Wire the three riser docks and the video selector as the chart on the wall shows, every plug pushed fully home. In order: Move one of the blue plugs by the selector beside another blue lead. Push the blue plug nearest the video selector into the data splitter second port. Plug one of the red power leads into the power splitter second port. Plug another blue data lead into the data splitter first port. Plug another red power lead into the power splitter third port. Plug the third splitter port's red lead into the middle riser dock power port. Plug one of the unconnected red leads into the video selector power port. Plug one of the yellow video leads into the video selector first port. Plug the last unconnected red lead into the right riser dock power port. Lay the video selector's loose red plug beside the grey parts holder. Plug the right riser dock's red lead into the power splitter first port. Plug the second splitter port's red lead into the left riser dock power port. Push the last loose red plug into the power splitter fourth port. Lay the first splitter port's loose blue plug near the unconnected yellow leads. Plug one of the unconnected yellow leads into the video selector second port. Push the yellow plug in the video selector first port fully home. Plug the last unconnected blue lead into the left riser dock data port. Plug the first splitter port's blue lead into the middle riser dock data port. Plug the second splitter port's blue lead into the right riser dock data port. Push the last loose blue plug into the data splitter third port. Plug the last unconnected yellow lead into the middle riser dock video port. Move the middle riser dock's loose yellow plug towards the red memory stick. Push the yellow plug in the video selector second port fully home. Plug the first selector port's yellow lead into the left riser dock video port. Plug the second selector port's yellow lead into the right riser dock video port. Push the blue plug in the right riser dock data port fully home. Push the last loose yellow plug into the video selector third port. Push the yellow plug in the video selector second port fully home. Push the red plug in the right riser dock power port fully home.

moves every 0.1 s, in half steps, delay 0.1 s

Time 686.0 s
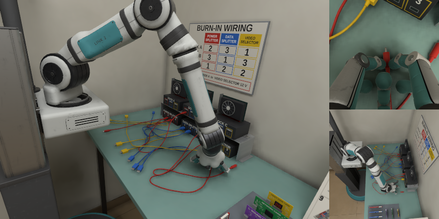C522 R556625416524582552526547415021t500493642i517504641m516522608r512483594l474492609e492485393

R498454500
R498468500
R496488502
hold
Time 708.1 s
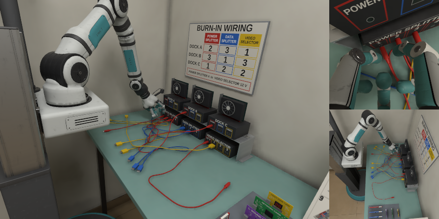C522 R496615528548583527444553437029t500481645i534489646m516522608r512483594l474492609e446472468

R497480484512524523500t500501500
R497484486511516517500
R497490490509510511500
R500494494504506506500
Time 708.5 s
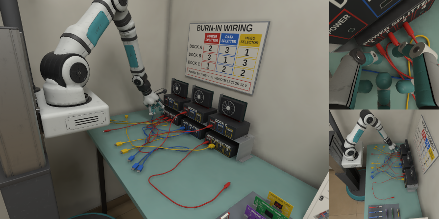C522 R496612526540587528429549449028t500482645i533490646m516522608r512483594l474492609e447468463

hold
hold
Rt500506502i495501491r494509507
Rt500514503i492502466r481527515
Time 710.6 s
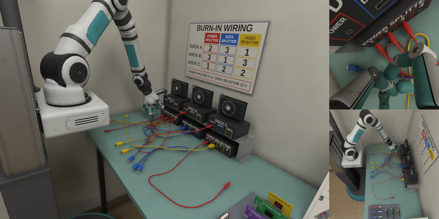C522 R496612526540587528428549450038t500528606i511496616m516522608r484522608l489496616e447468463

Ri493502500l507502500
Ri493502500l507502500
Ri493502500l507502500
Ri493502500l508502500
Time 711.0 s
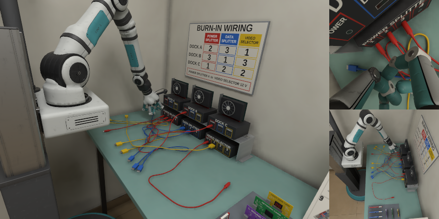C522 R496612526540587528428549450039t500528600i507498620m516522608r484522608l493499621e447468463

Ri494501501l506501501
Ri495501502l504500502
Ri496500502l503499503
Ri497500503l502499503
Ri499499503l502499503
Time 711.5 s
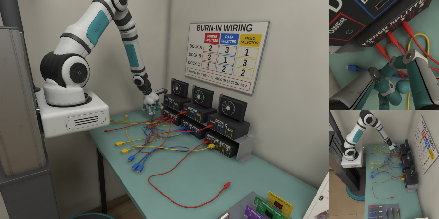C522 R496612526540587528428549450039t500528600i506499629m516522608r484522608l493499630e447468463

Ri499499504l501499504
Ri500499504l500499504
Ri501499504l499499504
Ri502499504l498499504
Ri503499504l497499504
Ri503499504l497499504
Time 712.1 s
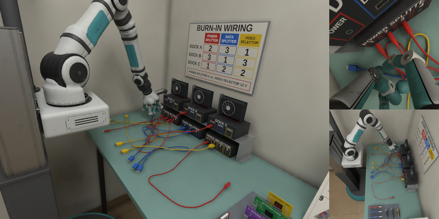C522 R496612526540587528428549450039t500528600i509497637m516522608r484522608l491497638e447468463

Ri503499504l497499504
Ri500500503l500500503
Ri503499504l497499504
Ri504499504l496498504
Ri505499504l495498504
Ri504499504
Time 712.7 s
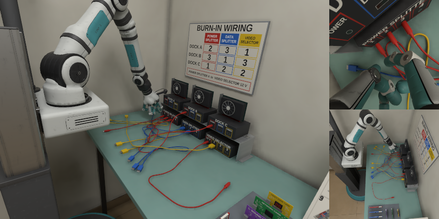C522 R496612526540587528428549450039t500528600i515495644m516522608r484522608l485495645e447468463

hold
hold
hold
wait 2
R508524503
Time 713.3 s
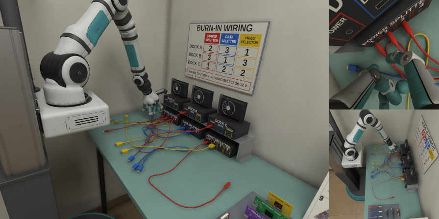C522 R496612526540587528428549450039t500528600i517494647m516522608r484522608l483494646e447468463

R517548509
R515546507
R506528502500500500500
R500516498
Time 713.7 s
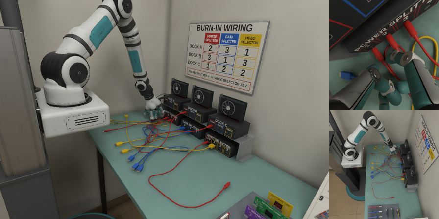C522 R498621527540588527428548450039t500528600i517494647m516522608r484522608l483494646e451475469

R500510500
hold
hold
hold
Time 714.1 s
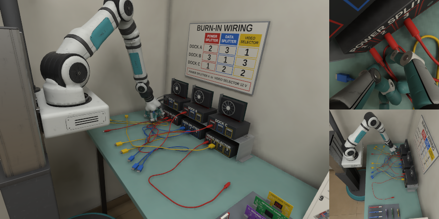C522 R499623527540587527428548450039t500528600i517494647m516522608r484522608l483494646e452477470

Ri490503498l509503499
hold
Ri489504497l510503498
Rl507502498
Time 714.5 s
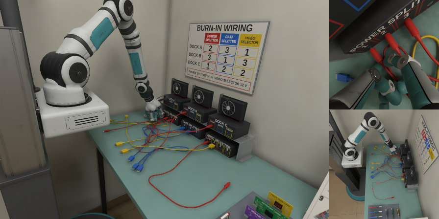C522 R499623527540587527428548450039t500528600i509497646m516522608r484522608l490497646e452477470

Ri490503496l510503496
Ri487504494l514504493
Ri485503492l515504492
Ri482503489l518504489
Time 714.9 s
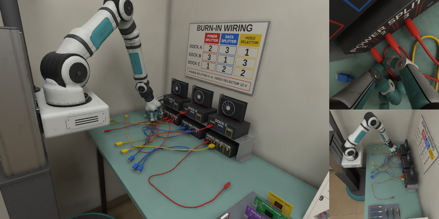C522 R499622528540587527428549450039t500528600i508499647m516522608r484522608l491499647e452477470

Ri481502487l520503487
Rl520502487
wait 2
R504496502
R509494507
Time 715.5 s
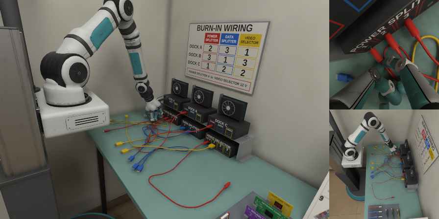C522 R499622528540588527428548450039t500528600i508499646m516522608r484522608l492499647e452477470

R511494511
R515494513
R517494513
R519494513
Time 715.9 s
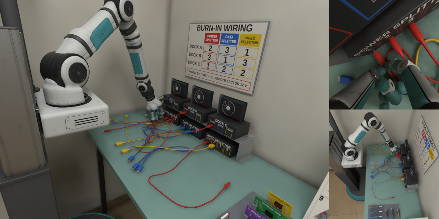C522 R500622529539588527428548450039t500528600i508506645m516522608r484522608l492506645e452477470

hold
R513494509
hold
hold
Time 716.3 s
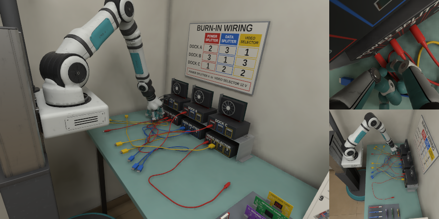C522 R501622530539588527428547450039t500528600i509508644m516522608r484522608l492508644e453478470

R511490507
R509488507
R509488509
R511492509
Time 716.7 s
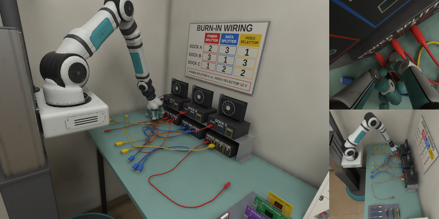C522 R501621530539588527428548450039t500528600i509508644m516522608r484522608l493508644e452477470

hold
hold
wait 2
R509496507
hold
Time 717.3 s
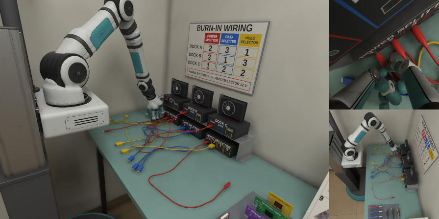C522 R501621530539588527428548450039t500528600i509508644m516522608r484522608l493508644e452477470

R511494507
hold
R511494507
hold
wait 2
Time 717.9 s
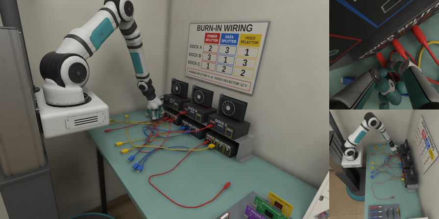C522 R501621530539588527428548450039t500528600i509508645m516522608r484522608l493508644e453477470

R509492507
hold
R511494507
hold
R511494507
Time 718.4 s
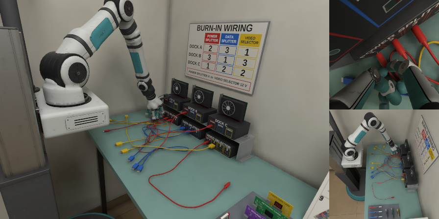C522 R501621530539588527428548450039t500528600i509508645m516522608r484522608l493508644e452477470

hold
hold
Ri492487498l504486500
R510496505i490487497
Ri489488495l504486499
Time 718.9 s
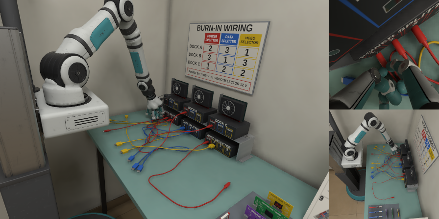C522 R501621530539588527428548450039t500528600i508506645m516522608r484522608l492505645e452477470

R511496507i488489494l506486497
Ri487489494l509487496
Ri486490494l512488496
hold
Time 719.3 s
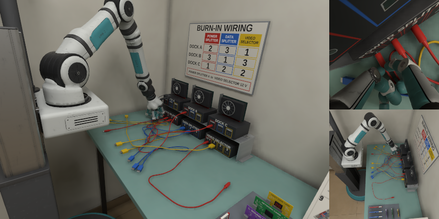C522 R501621530539588527428547450039t500528600i507504644m516522608r484522608l490503644e453477470

R513494509
hold
hold
R506496504
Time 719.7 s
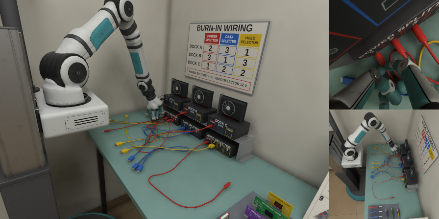C522 R501621530539588527428547450039t500528600i508504644m516522608r484522608l491503644e452477470

R500496498
R500496500
hold
hold
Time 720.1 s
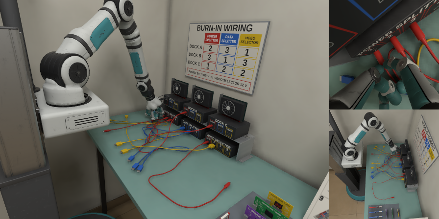C522 R500622530539588527428548450039t500528600i508501645m516522608r484522608l491500645e452477470

Ri509497501l491497501
hold
Ri509497501l491497500
Ri509496500l491497500
